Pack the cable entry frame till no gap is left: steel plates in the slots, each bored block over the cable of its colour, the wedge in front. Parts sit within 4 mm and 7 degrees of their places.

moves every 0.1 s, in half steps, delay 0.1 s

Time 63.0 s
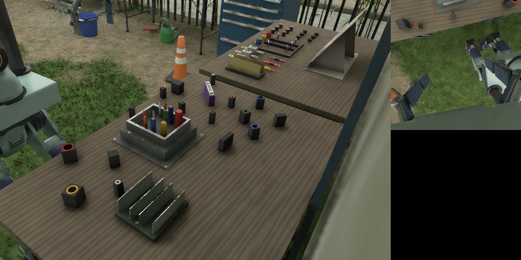C538 R421597508500600500448500414138e346514464

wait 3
Re506500490
hold
Re506500490
hold
Re506500490
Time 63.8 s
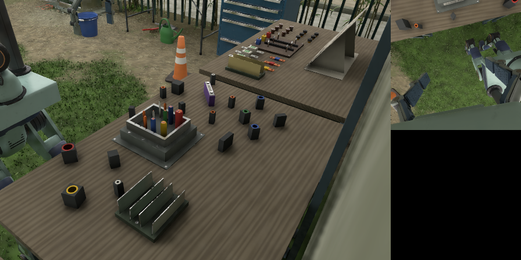C538 R421597508500600500448499414138e347514462

hold
hold
hold
B502502500
B507508500
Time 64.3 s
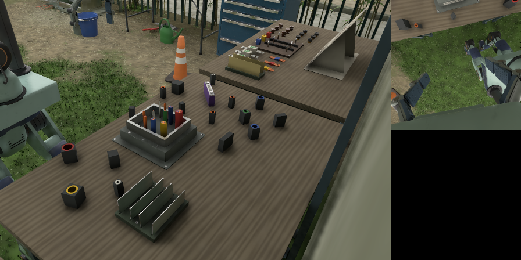C538 R421597508500600500448499414138e348514461

B515516500
B522523500
B527528499
B529531499
B529531499
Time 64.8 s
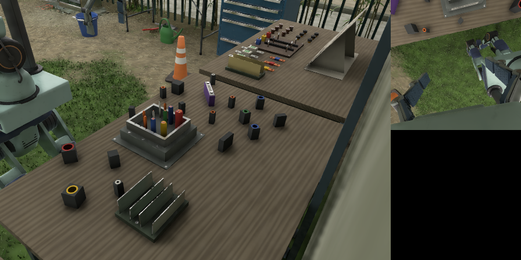C538 R436597512500600500448500414138e364514465

B526527500
B521521500
B513514500
hold
hold
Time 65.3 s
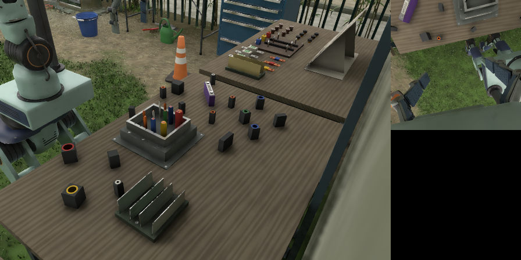C538 R452597516500600499448499414138e378514469

hold
hold
hold
hold
hold
hold
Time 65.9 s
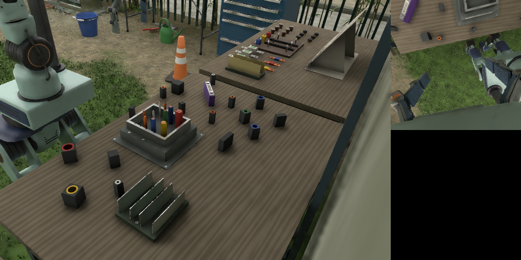C538 R451597516500600499448499414138e377514469

hold
Re495500509
R503500497500500500460
R508502488500498500460
R515506476500496500460
R527512452500492500460
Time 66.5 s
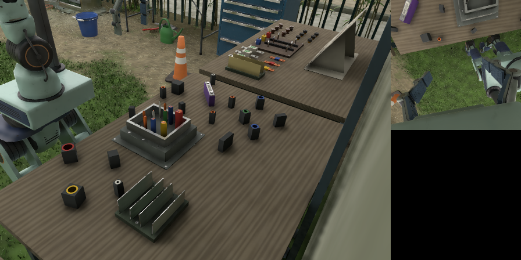C538 R452597514500600500449499414121e377514470

R536516433500488500460
R540520416500486500460
R540522406500482500460
R537522400498478499460
R534522401498476499460
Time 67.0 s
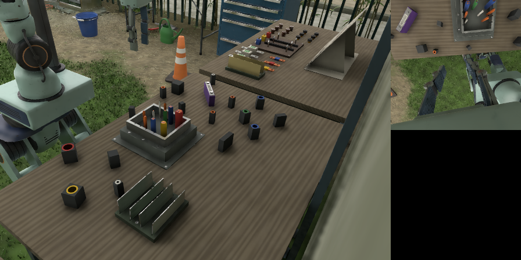C538 R462602493499600500461500408050e378514471

R531522401498472499471
R531522401498468499500
R529522401498464499500
R530522400498464499500
R527520400498464499500
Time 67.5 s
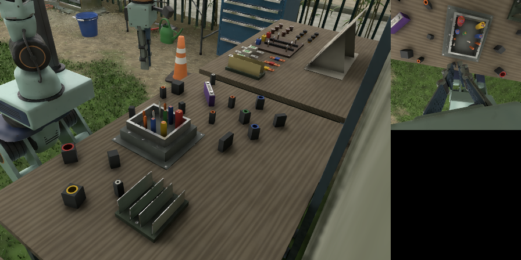C538 R471609463500600500492500400013e387515474

R527520400498464499500
R526522399498464499500
R524524400498464499500
R524522400498464499500
R524520400498466499500
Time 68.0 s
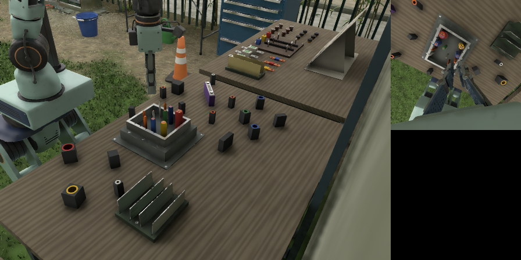C538 R478614436499600501526501403013e404518476

R526520399498464499500
R526522399498464499500
R524522400497464497500
R526522399497464497500
R526520401498466499500
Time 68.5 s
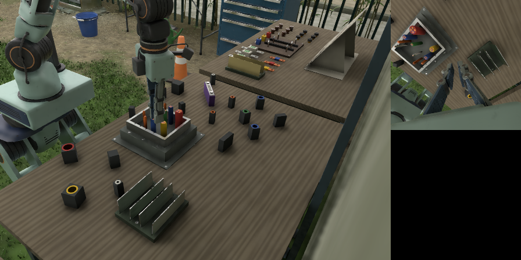C538 R484620411500600500553501415013e419525469

R524520400498468499500
R526522399498470499500
R524524400498472499500
R524530400498476499500
R523536407498480499500
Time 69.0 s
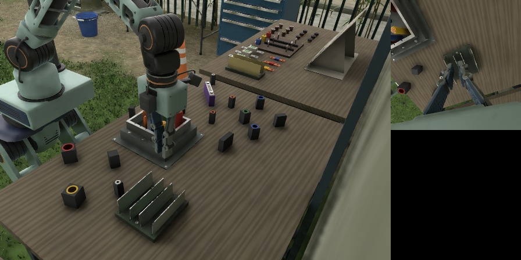C538 R491627381499600501576501435013e435541446

R520546420497484497500
R516554438497488497500
R511552462500492497500
R507548482500494497500
R504536493498498499500e510514501
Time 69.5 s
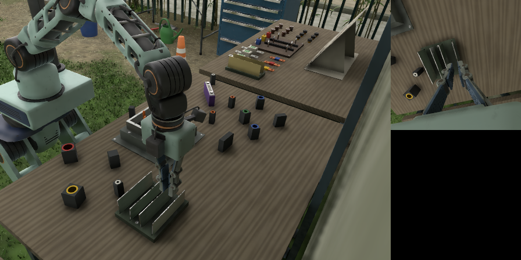C538 R495641366500600501583500444013e440554433

R500524500
R500514500
R500508500
hold
hold
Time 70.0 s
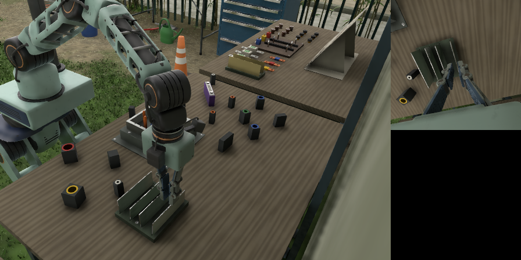C538 R495645366500600500583500444013e442555434

hold
R500508500
R501518498
R500528497
R500530497
R500526500
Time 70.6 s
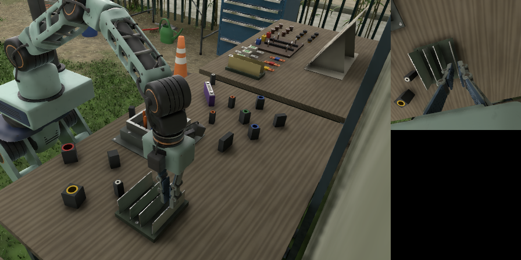C538 R495648366500600500583500444013e442557433

R500518500
R500510500
R500506500
R500504500
hold
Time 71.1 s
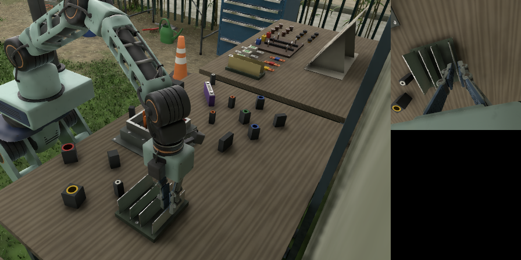C538 R495653366500600500583500444013e443558433

R500500500500500500486
hold
hold
hold
hold
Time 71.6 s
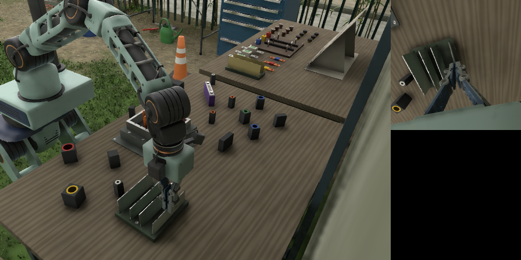C538 R495653366500600500583500444002e443558433

hold
hold
hold
R501488498
R500474500
R500450500
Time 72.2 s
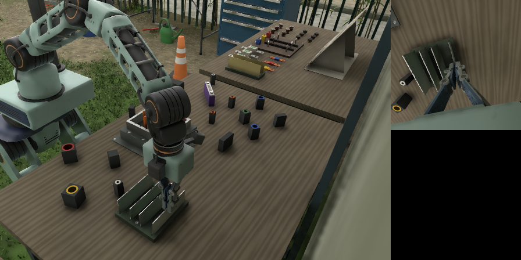C538 R495652366500600501583500444001e442557433

R499430504
R496414520
R493406536
R489412556e480444554
R485428574e477440564
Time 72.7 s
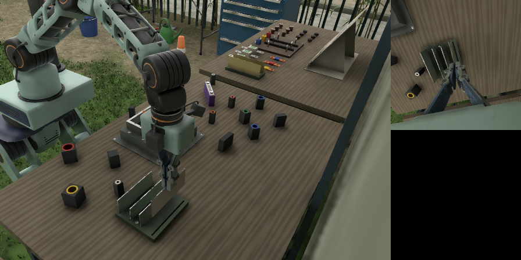C538 R494631371501600500583499444001e437546441

R485448589
R484460596
R483474601
R482484605
R482492605
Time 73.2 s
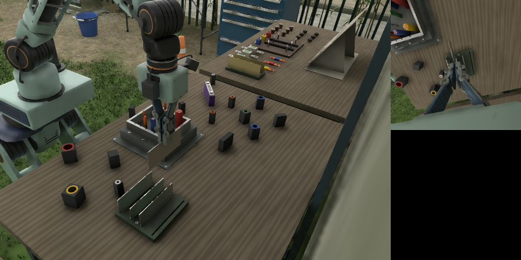C538 R490619396501600499583499444001e426530459

R482496605
R482498605
R482498605
R481498607
R482500605
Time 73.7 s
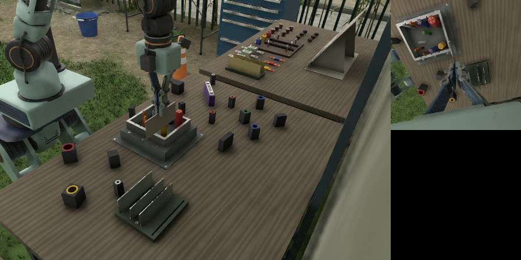C538 R485618425501600499583499444001e411521471

R484502596
R485504589
R486508572
R492512553
R496516533
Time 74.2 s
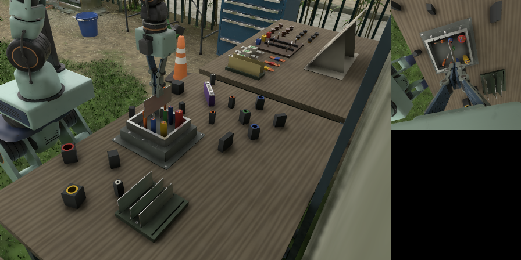C538 R480620448501600499583499444001e402517475

R497516519
R499514507
R500508500
hold
R500500500
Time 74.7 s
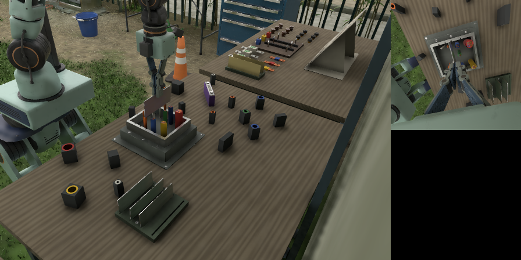C538 R480623452500600500583500444001e402518475

hold
hold
R500508497
R500518497e512504508
R500528497
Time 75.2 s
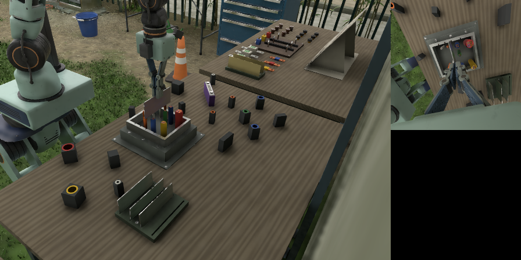C538 R480625451500600500583500444001e403518475

R500534500
R500528500
R500520500
R500512500
R500508500
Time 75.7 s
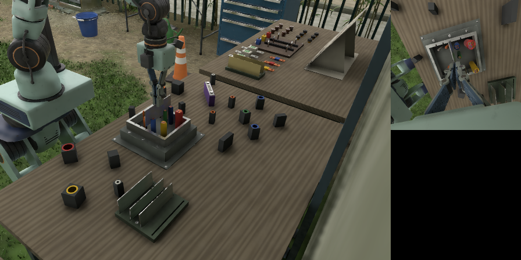C538 R480632451500600500583500444001e407519477

hold
hold
hold
R499500502
hold
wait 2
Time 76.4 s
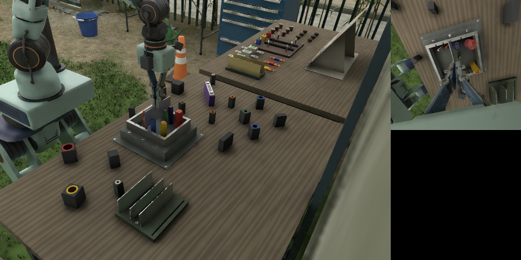C538 R480633452500600500583500444001e407519477

R500500500
R500504500
R500508500
R500510500
R500510500
R499510502
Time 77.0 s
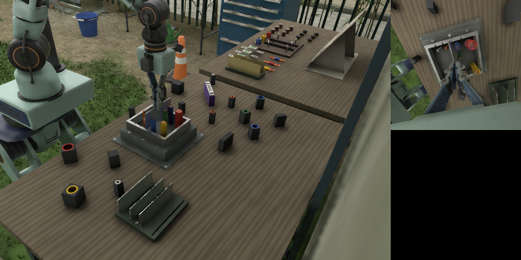C538 R480635451500600500583500444001e408519477

R499508502
R500508500
hold
hold
hold
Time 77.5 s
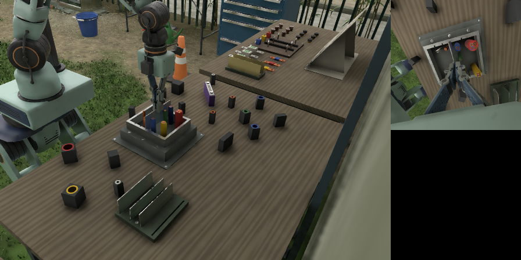C538 R480637452500600500583500444001e409520477

hold
hold
R500500500500500500510
R500500500500500500503
hold
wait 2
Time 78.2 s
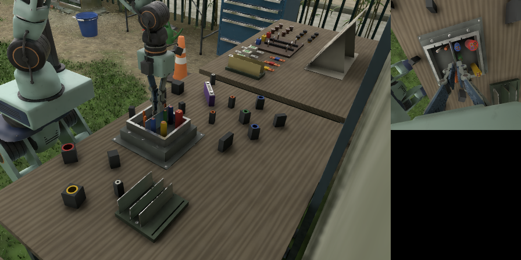C538 R480637452500600500583500444008e409520477

hold
hold
R500490500
R498478496500500500506
R500474479
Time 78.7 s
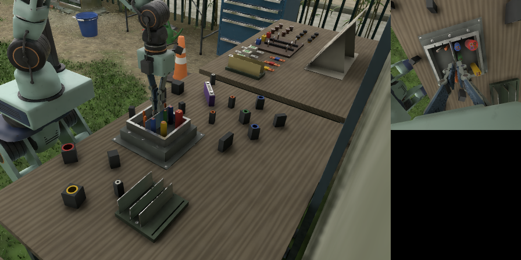C538 R480635451500600500583500444011e408519477

R501480456
R501488428
R499494408
R501498396
R501500393
